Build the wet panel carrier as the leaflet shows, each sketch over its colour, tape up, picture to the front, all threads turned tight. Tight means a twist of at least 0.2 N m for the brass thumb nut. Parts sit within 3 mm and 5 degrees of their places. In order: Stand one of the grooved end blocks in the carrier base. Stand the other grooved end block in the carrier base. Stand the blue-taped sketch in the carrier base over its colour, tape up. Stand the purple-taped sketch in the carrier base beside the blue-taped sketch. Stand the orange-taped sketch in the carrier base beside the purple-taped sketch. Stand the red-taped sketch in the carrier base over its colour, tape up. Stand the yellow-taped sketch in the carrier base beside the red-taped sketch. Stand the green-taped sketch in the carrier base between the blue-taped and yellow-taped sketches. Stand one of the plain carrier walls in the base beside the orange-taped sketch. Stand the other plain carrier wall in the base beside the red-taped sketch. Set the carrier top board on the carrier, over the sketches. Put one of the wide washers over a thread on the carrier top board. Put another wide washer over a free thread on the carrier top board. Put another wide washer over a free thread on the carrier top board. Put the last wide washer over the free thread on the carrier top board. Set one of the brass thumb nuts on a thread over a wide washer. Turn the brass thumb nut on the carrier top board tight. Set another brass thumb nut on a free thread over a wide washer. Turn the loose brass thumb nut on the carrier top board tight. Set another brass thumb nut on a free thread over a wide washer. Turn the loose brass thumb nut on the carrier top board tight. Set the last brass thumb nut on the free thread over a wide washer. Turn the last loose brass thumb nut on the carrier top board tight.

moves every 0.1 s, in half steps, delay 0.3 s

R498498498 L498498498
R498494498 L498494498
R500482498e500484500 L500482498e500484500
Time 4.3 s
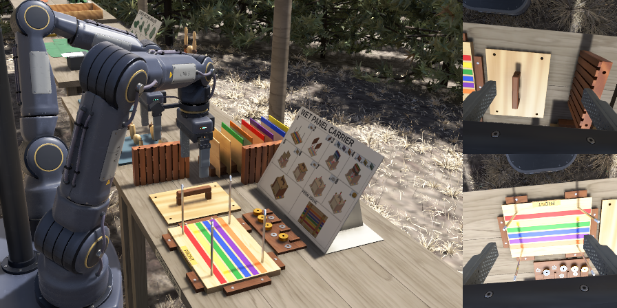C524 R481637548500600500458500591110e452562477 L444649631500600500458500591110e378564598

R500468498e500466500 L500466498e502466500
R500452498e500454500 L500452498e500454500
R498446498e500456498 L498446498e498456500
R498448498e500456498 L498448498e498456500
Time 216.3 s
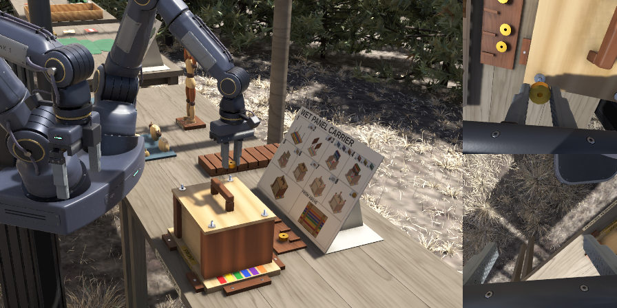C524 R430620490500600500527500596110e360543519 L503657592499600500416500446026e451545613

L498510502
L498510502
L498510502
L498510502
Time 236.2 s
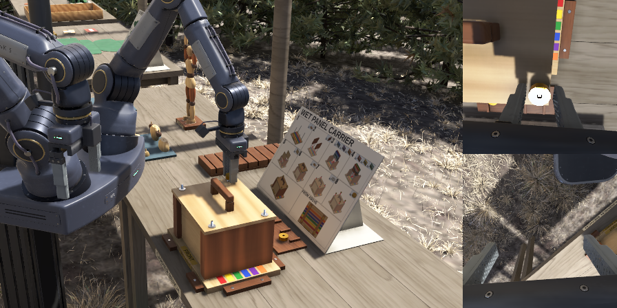C524 R430620490500600500527500596110e360543519 L503667592500600500451500587034e466548627

L498498502500376500500
L498498502500376500500
L498498500500386498466
L498500500500416498500
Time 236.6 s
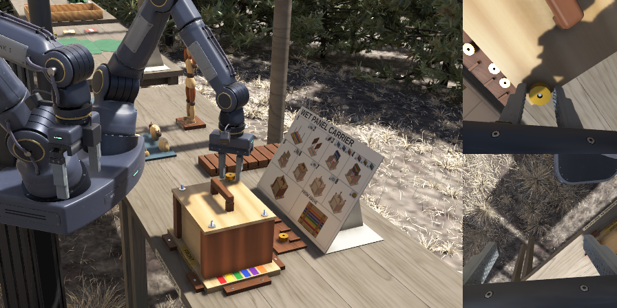C524 R430620490500600500527500596110e360543519 L503667592500600500402500517034e461548619

L498500502500456500500
L498500504500482500500
hold
hold
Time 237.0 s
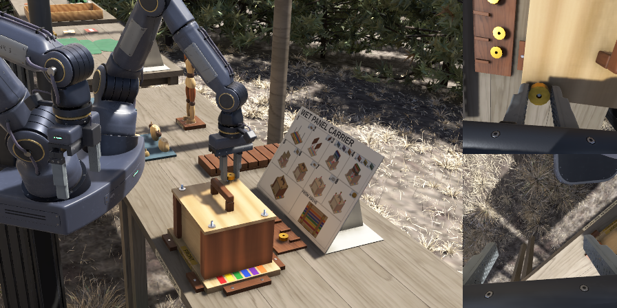C524 R430620490500600500527500596110e360543519 L503667592500600500414500449025e456548610

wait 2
L498500502500548500500
L498500502500596502500
L498500502500616502500
L498500504500618500500
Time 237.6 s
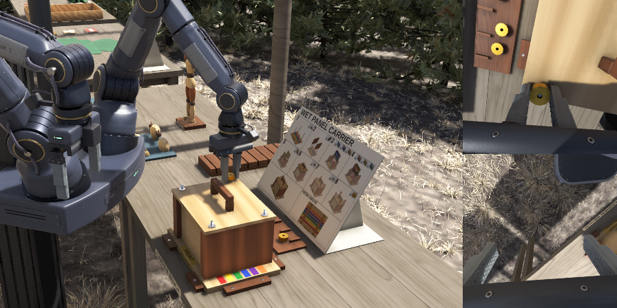C524 R430620490500600500527500596110e359543519 L503667592500600500416500445024e455548609

L498500504500616500500
L498500504500616500500e529502548
L498500502500614500500
L498500502500616502500
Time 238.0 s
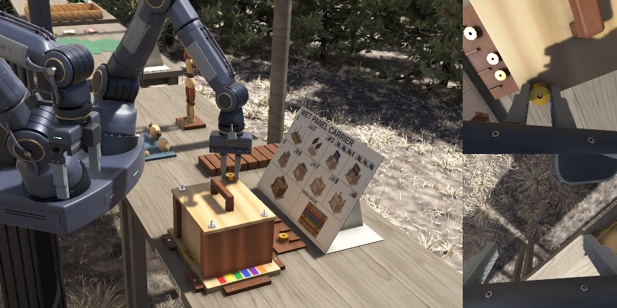C524 R430620490500600500527500596110e360543519 L503667592500600500402500518024e460548617

L498500502500618502500
L500500502500618500500
L500500502500616500500
L500500502500616500500
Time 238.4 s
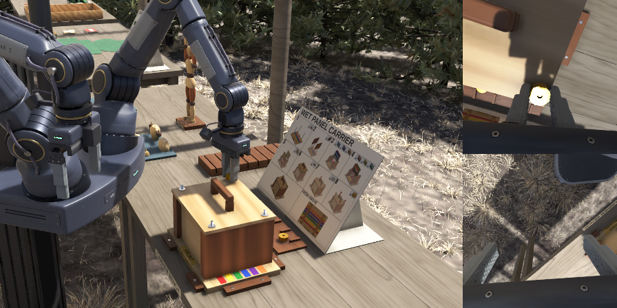C524 R430620490500600500527500596110e360542519 L503667592501600500447500585024e465548626

L500500502500616500500
L500500502500618500500
L500500502500618500500
L498500500500616500500
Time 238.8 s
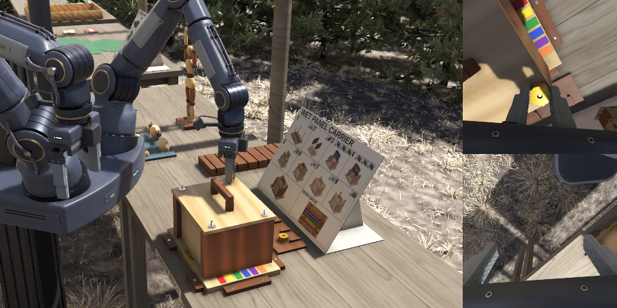C524 R430620490500600500527500596110e360543519 L503667592501600500528500596024e470550634

L498500500500616500500
L498500500500618500500
L498500500500618500500
L498500500500618500500
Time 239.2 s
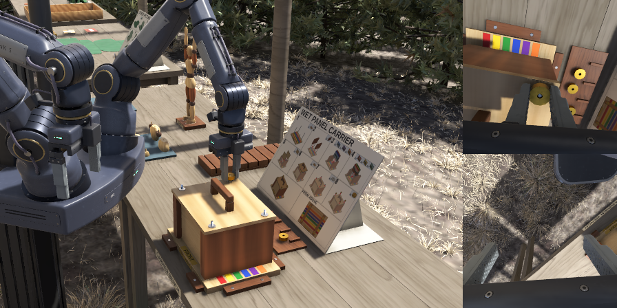C524 R430620490500600500527500596110e360543519 L503667592500600500586500552024e474553640

L498500500500618500500
L498500500500616500500
L498500500500618500500
L498500500500618500500
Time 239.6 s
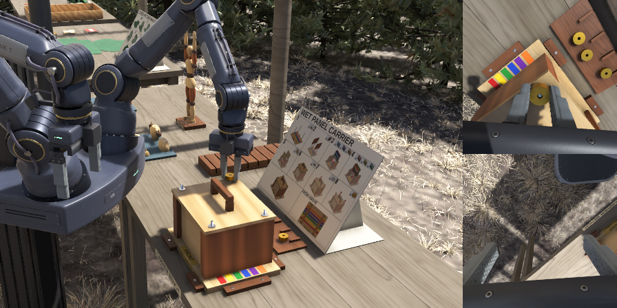C524 R430620490500600500527500596110e360543519 L503667592500600500591500459024e478557646

L498500502500616500500e520530527
L496500502500610500500
L496500502500572500500
hold
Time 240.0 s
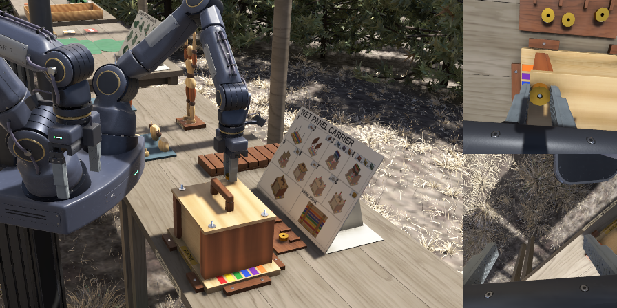C524 R430620490500600500527500596110e359543519 L503667592500600500531500405024e481561651

hold
L496500502500500500500
hold
L496500502500498500510
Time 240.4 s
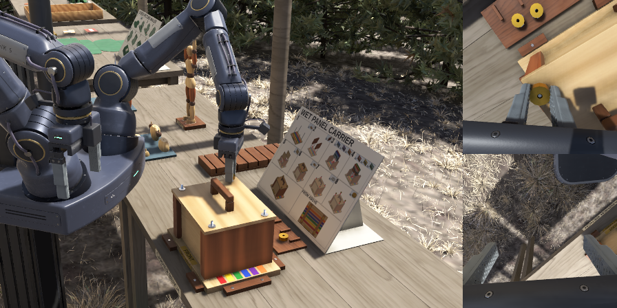C524 R430620490500600500527500596110e359543519 L503667592500600500479500402024e484565655

L496500502500490500500
L496500502500474500500
L496500502500436500500
L498498500500398500500
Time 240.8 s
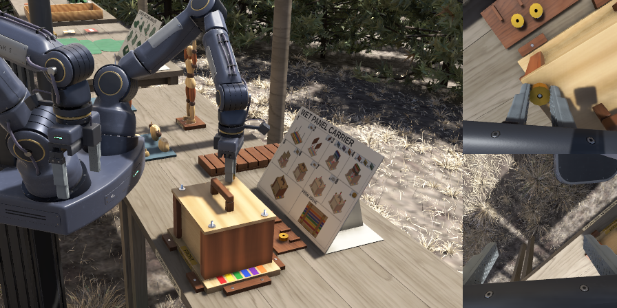C524 R430620490500600500527500596110e359543519 L503667592500600500479500402024e484565655

L500498500500380500500
L500498502500376500500
L498500502500376500500
L498500502500378500500
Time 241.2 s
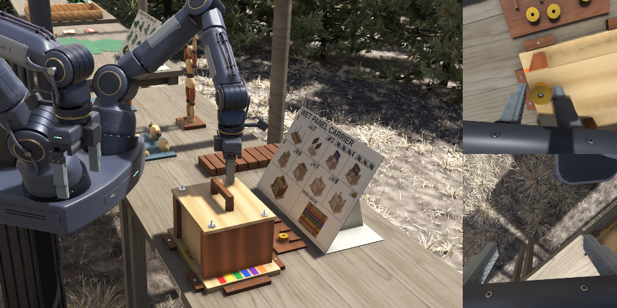C524 R430620490500600500527500596110e359543519 L503667592500600500520500402034e482562652

L498498500500378500500
L500498502500378500500
L500498502500376500500
L498498502500380500500
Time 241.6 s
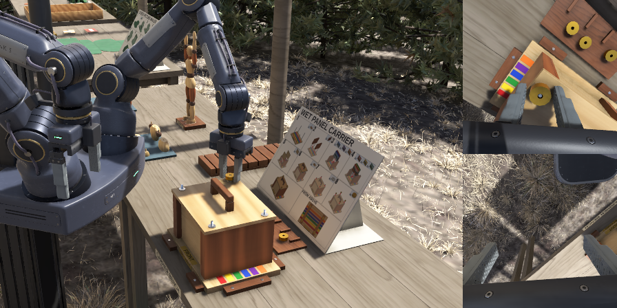C524 R430620490500600500527500596110e359543519 L503667592500600500589500455034e478557646

L498498500500380500500
L498500500500378500500e484486471
L498500502500376500500
L498500502500378500500
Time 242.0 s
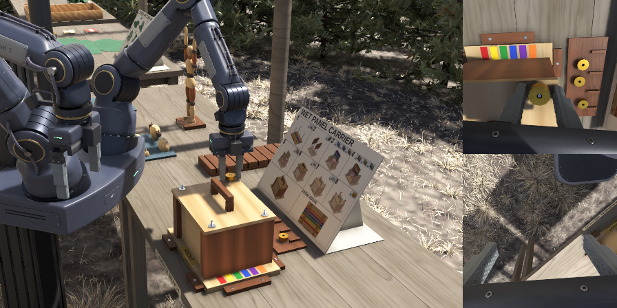C524 R430620490500600500527500596110e359543519 L503667592500600500592500540034e474553640

L498498502500380500500
L498498500500376500500
L498498502500378500500
L498500502500378500500
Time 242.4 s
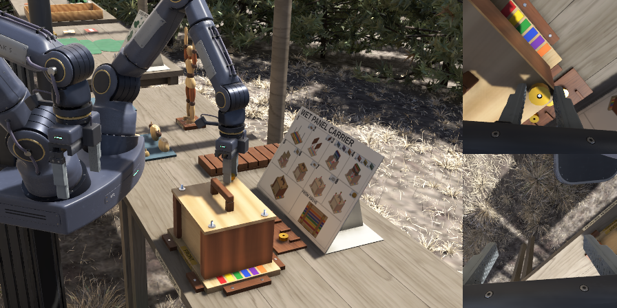C524 R430620490500600500527500596110e360542519 L503667592500600500527500596034e470550633

L498498502500378500500
L498498502500378500500
L498498502500378500500
L498500502500378500500e477502460
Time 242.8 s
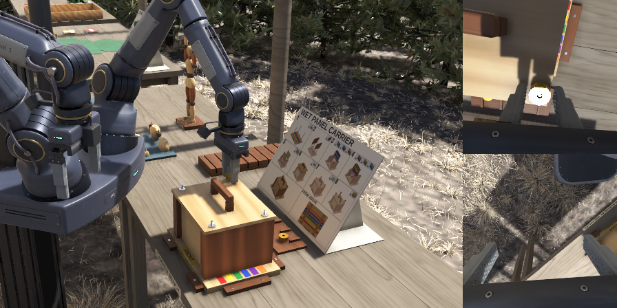C524 R430620490500600500527500596110e360542519 L503667592500600500442500581034e465548625

L498500502502376500500
L500500502502386500466
L500498500500420498500
L498498502500456498500
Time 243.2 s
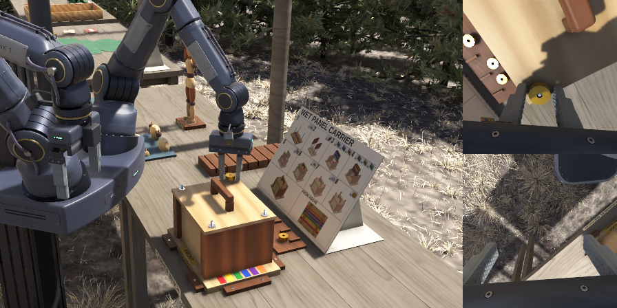C524 R430620490500600500527500596110e360543519 L503667592500600500400500506034e460548617

L498498502500482500500
L498500504
hold
hold
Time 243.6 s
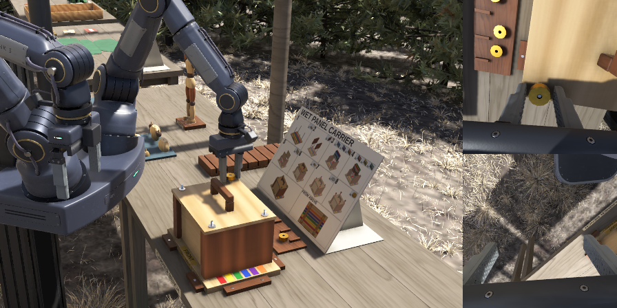C524 R430620490500600500527500596110e359543519 L503667592500600500415500448034e455548610

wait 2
L498500502500548500500
L498500502500594500500
L498500502498616500500
L498500502498616500500e532498550
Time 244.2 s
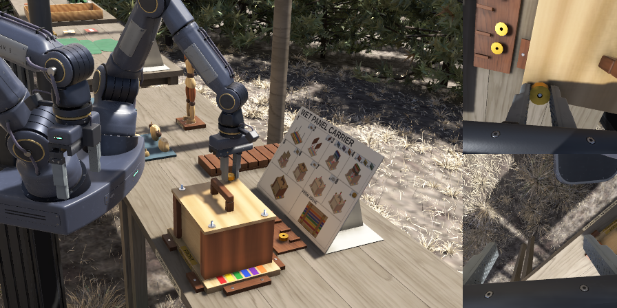C524 R430620490500600500527500596110e360543519 L503667592500600501416500446024e455548609

L498500502500616502500
L498500502500616502500
L498500502500618502500
L498500502500618502500
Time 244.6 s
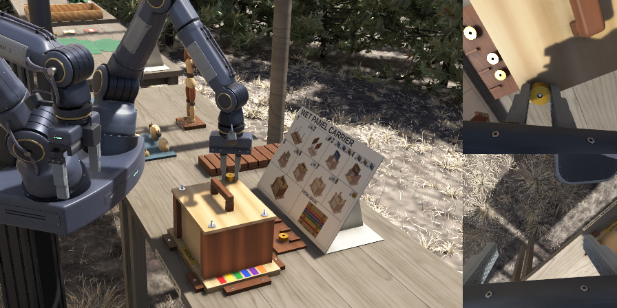C524 R430620490500600500527500596110e360543519 L503667592500600500402500518024e460548618

L498500502500618502500
L498500502500620502500
L498500502500616500500
L498500502500618500500
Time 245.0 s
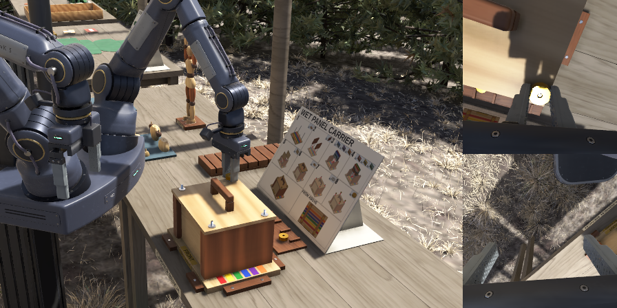C524 R430620490500600500527500596110e360542519 L503667592501600500438500579024e465548626

L498500502500618500500
L498500502500618500500
L498500502500616500500
L498500502500614500500
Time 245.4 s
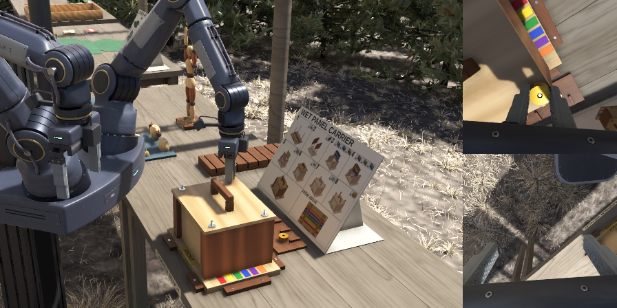C524 R430620490500600500527500596110e360542519 L503667592501600500529500596024e470550633

L498500502500590500500
L498500502500568500500
L498500502500556500500
L498500502500554500500e513514517
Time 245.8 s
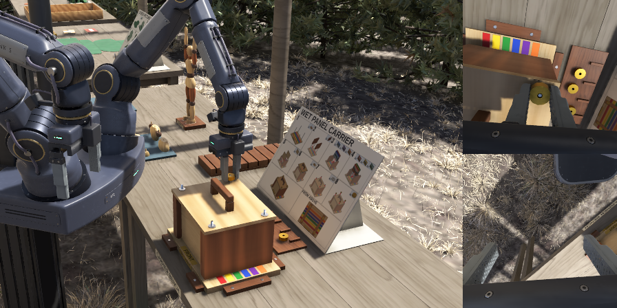C524 R430620490500600500527500596110e360542519 L503667592500600500586500551024e474553640

L498500502500554500500
L498500502500550500500
L498500502500540500500
L498500502500528500500
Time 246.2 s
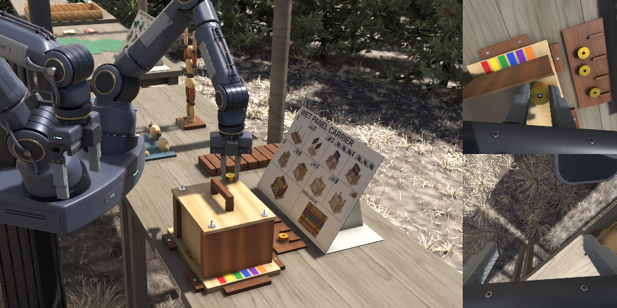C524 R430620490500600500527500596110e360542519 L503667592500600500600500499024e476555644

L498498502500492500500
hold
hold
hold
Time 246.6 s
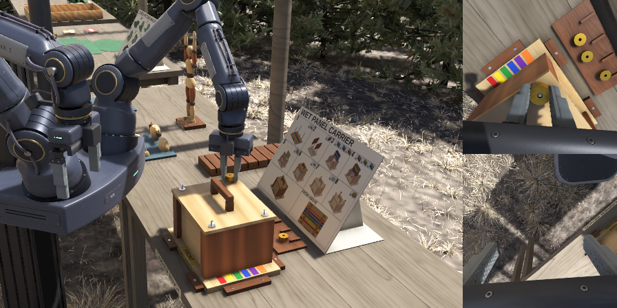C524 R430620490500600500527500596110e359543519 L503667592500600499596500471024e478557646

hold
L498498502500522500500
L498498502500542500500
L498498502500534500500
L498498500500516500500
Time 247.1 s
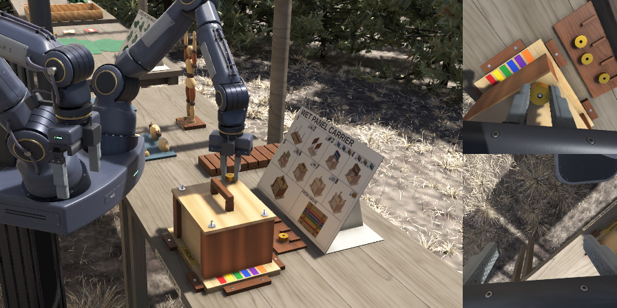C524 R430620490500600500527500596110e359543519 L503667592500600500597500478024e477556645

hold
hold
L498498500500504500511
hold
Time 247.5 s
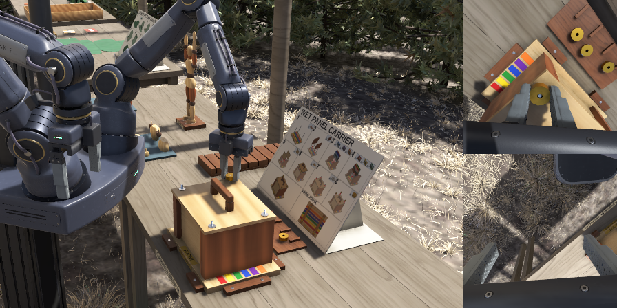C524 R430620490500600500527500596110e359543519 L503667592500600500592500460024e478557647

hold
hold
hold
L498500502
hold
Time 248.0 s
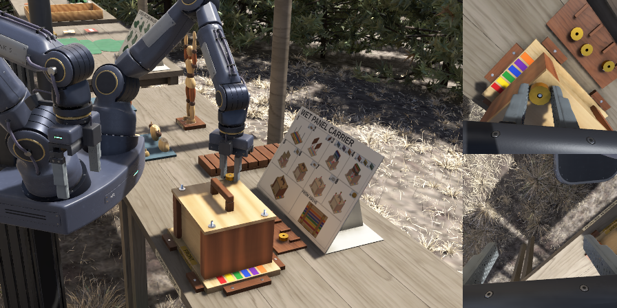C524 R430620490500600500527500596110e359543519 L503667592500600500591500459035e478557647

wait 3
L498486502
L502470502500502500500
L514448501500512500500
L534440500500526500497
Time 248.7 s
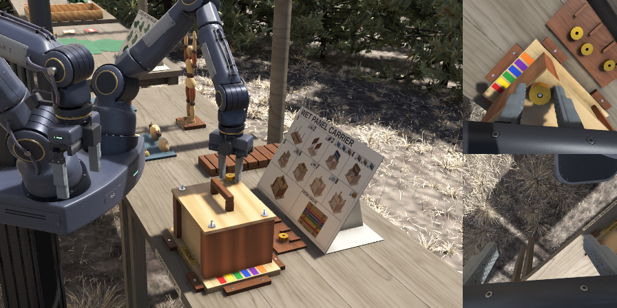C524 R430620490500600500527500596110e360543519 L503667592500600500591500458035e478557647

L566474497500552500500
L594518495500574500500
L600558495500578500500
L586576496498568498500
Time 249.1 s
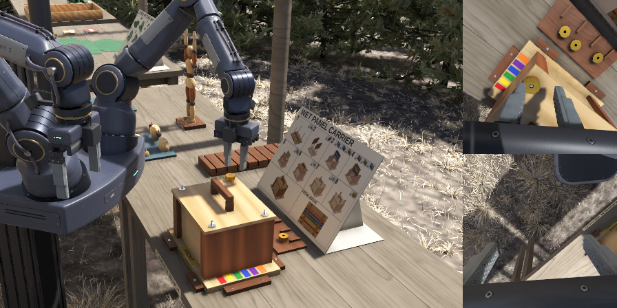C524 R430620490500600500527500596110e360543519 L506658592500600500587500450035e476555649

L560598498500550498500
L534610500500528498500
L514612499500512498500
L504600502
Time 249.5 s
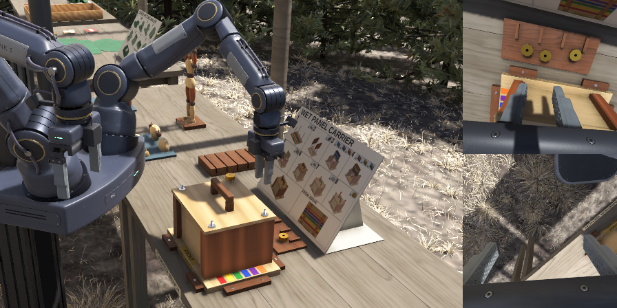C524 R430620490500600500527500596110e360543519 L527669591499600500547500412032e488570648

L498570500
L498544502
L498518500
hold
